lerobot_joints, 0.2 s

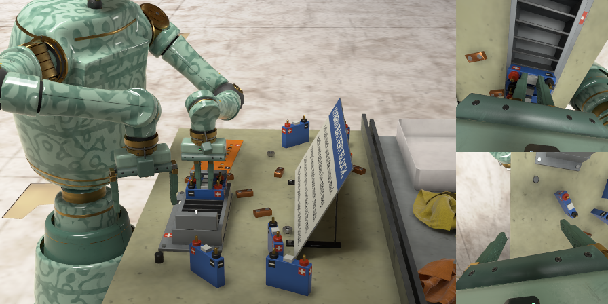R joints 123 64 -120 112 -112 92 -117, 461 -334 208, -1 1 -100, 72 70 0, 110. L joints 58 14 -69 107 102 -136 -117, 398 17 92, 0 0 -100, -92 -39 0, 20. Torso joints 259. Base. Camera 1271 -1441 875, -45 81 -38, 88 48 -2
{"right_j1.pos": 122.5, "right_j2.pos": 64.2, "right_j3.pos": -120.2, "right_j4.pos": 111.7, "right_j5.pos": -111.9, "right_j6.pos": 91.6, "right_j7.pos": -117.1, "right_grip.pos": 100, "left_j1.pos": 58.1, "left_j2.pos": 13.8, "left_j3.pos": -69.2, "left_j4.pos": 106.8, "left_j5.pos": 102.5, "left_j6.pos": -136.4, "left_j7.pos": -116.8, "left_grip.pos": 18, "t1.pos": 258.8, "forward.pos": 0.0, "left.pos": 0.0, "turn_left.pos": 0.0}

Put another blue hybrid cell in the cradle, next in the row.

{"right_j1.pos": 122.5, "right_j2.pos": 64.2, "right_j3.pos": -120.2, "right_j4.pos": 111.7, "right_j5.pos": -111.9, "right_j6.pos": 91.6, "right_j7.pos": -117.1, "right_grip.pos": 100, "left_j1.pos": 58.1, "left_j2.pos": 13.7, "left_j3.pos": -69.1, "left_j4.pos": 106.6, "left_j5.pos": 102.4, "left_j6.pos": -136.3, "left_j7.pos": -117.0, "left_grip.pos": 27, "t1.pos": 258.9, "forward.pos": 0.0, "left.pos": 0.1, "turn_left.pos": 0.0}
